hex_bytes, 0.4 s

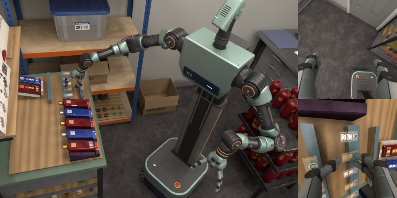R -357 1263 1301, -44 89 -13, -85 -46 -26, 30, tips 0 -24 145, 12 23 147, -12 23 147. L 415 1119 619, -29 90 -32, -73 0 68, 126, tips 0 75 145, 12 -74 147, -12 -74 147. Base. Camera 1331, 9 71 70, 99 -13 0

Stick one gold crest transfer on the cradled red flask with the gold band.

7F98178D7800800800C20800800800800800800800800800800800800800800800000800800800800800800800800800800800800
